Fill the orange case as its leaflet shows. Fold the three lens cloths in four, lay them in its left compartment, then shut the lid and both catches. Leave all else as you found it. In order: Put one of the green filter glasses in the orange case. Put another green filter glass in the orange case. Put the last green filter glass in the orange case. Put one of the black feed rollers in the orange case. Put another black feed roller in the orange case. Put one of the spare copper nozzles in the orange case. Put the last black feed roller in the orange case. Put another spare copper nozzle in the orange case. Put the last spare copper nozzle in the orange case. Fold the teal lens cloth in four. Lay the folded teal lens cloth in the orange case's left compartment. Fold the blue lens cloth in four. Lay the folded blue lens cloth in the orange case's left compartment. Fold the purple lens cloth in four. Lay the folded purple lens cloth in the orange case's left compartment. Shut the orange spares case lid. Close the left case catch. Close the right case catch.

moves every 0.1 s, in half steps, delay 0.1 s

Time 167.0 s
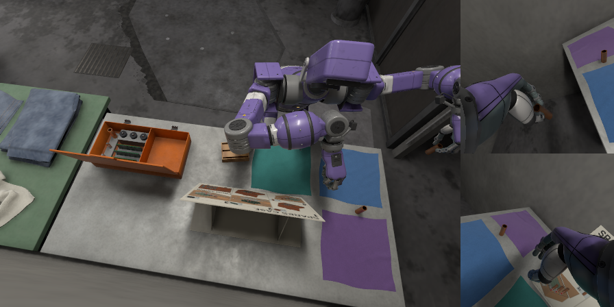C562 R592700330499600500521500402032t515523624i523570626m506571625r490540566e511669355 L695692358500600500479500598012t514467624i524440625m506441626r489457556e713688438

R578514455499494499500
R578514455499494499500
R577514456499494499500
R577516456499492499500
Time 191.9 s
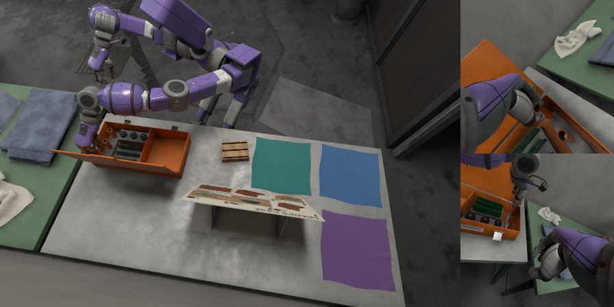C562 R372695444501600500439500421019t515529624i524564625m506564625r490541566e362680527 L369710367502600498545501589011t514467624i524441625m506442626r489457556e453675403

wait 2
L500502500
L501504499
L501506499
L500508500
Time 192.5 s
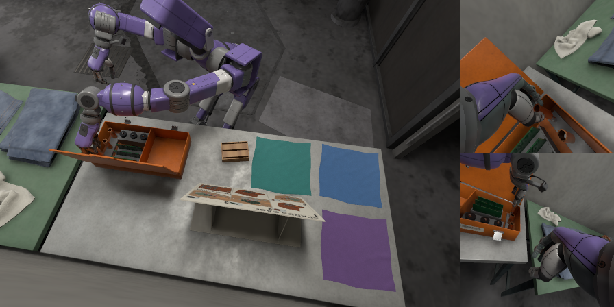C562 R372695444501600500439500421019t515529624i524564625m506564625r490541566e362680527 L369711367502600498545501589011t514467624i524441625m506442626r489457556e453675402

L501510501
L501510501
L500510500
L500510500
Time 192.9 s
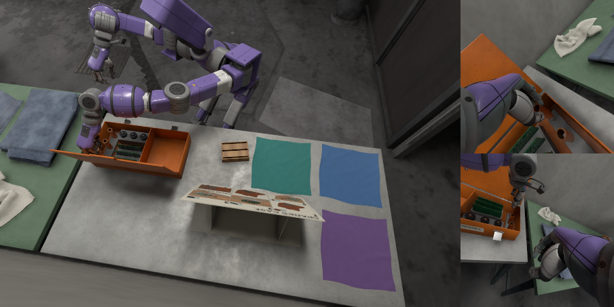C562 R372695444501600500439500421019t515529624i524564625m506564625r490541566e362680527 L369713367502600498545501589011t514467624i524441625m506442626r489457556e454676401

L500510500
L500510500
L500510500
L500510500
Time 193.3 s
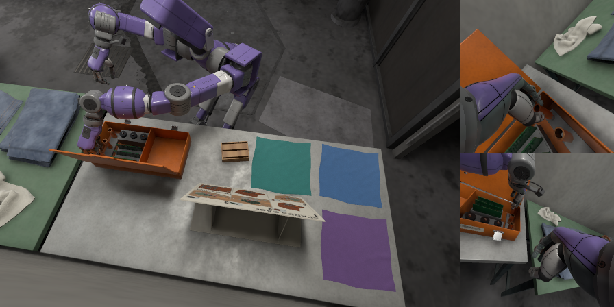C562 R372695444501600500439500421019t515529624i524564625m506564625r490541566e362680527 L369715367502600498545501589011t514467624i524441625m506442626r489457556e454677401

L500510500
L500510500
L500510500
L500510500
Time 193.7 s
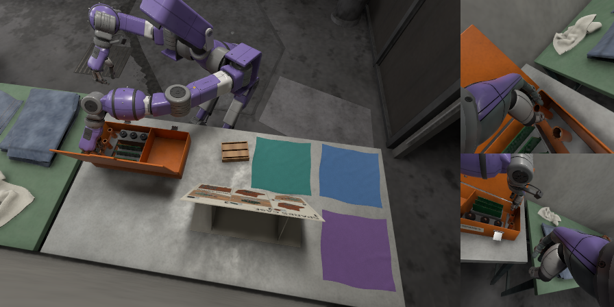C562 R372695444501600500439500421019t515529624i524564625m506564625r490541566e362680527 L369717367502600498545501589011t514467624i524441625m506442626r489457556e454678400

L500510500
L500510500
L500510500
L500510500
